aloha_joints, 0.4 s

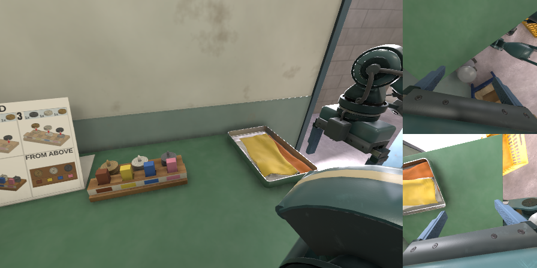R joints 78 135 -61 130 -70 101 113, 141 -484 201, -1 0 -100, -91 41 1, 110. L joints 133 67 -118 118 -70 93 -29, 372 297 198, -1 0 -100, -97 -23 1, 109. Torso joints 321. Base. Head -41 31. Camera 97 -59 472, 64 -56 -52, -66 -75 0
[2.319, 1.161, -2.063, 2.062, -1.225, 1.630, -0.500, 0.99, 1.367, 2.359, -1.056, 2.267, -1.215, 1.760, 1.973, 1.00, 0.321, 0.000, 0.000, 0.000, -0.719, 0.549]

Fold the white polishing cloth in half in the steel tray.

done
